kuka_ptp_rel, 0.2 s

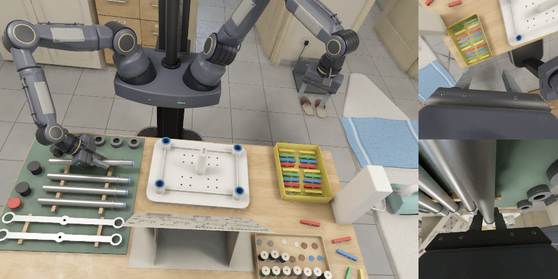R joints 46 57 35 91 -12 50 72, 470 -205 72, -5 67 -74, -100 -8 -1, 24. L joints 11 7 -24 79 -13 83 -61, 357 499 382, 0 0 -100, -44 -90 0, 66. Torso joints 582. Base. Camera 1086 64 1061, -61 10 -79, 0 99 13

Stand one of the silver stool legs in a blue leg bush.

R: PTP_REL {A1 -9.49, A2 -3.06, A3 -1.74, A4 1.92, A5 -4.90, A6 -2.13, A7 2.10}
R: GRIP(9.5)
